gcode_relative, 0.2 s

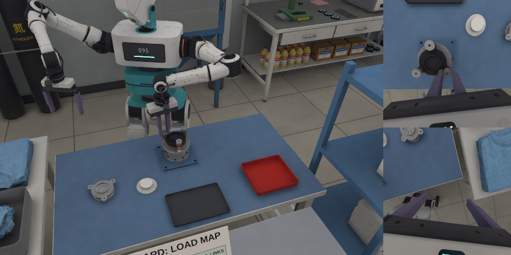R 395 -321 226, 0 0 -100, 0 -100 0, 128. L 393 130 144, 0 0 -100, 54 -84 0, 25. Base. Camera 1463 395 1068, -77 -10 -63, -13 99 0

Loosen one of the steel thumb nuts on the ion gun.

T2 G91 G1 X0.0 Y0.0 Z0.0 A0.0 B0.0 C24.0 S0.0
